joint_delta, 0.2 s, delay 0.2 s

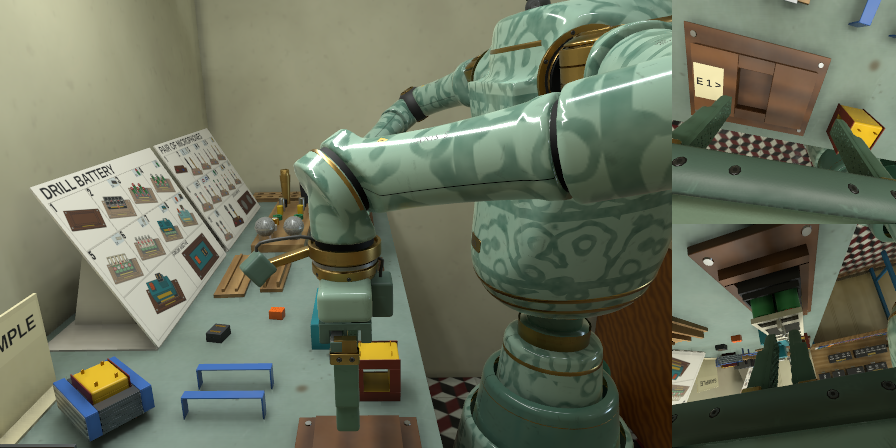R joints 74 67 -99 121 125 -37 124, 361 -142 882, 0 79 -62, -100 1 2, 13. L joints 90 83 -97 119 109 -92 65, 379 400 901, 0 0 -100, 0 -100 0, 110. Torso joints 312. Base. Camera 366 833 1198, 4 -96 -29, -100 -4 -3

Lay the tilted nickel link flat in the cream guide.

R492500505499511503485500 B500500500
